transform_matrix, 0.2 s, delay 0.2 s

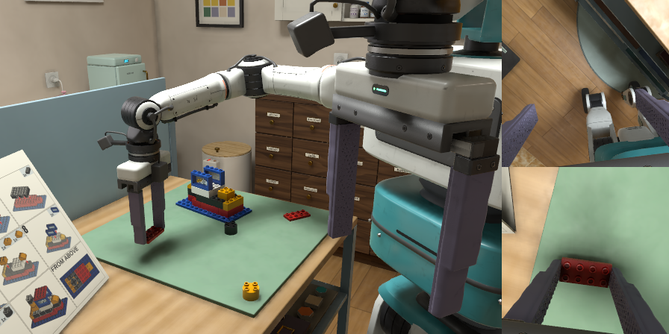R 431 -460 902, 0 0 -100, -71 -70 0, 63. L 339 155 1145, 0 0 -100, 0 -100 0, 128. Base. Camera 599 431 1354, -39 -86 -33, -91 42 0
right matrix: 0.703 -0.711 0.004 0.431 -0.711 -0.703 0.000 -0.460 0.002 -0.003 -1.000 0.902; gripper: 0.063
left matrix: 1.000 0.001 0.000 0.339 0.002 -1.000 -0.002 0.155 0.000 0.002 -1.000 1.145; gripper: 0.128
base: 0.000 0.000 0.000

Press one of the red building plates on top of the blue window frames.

right matrix: 0.684 -0.729 0.001 0.394 -0.729 -0.684 0.001 -0.523 0.001 -0.001 -1.000 0.963; gripper: 0.053
left matrix: 1.000 0.002 0.001 0.339 0.002 -1.000 -0.001 0.155 0.001 0.001 -1.000 1.145
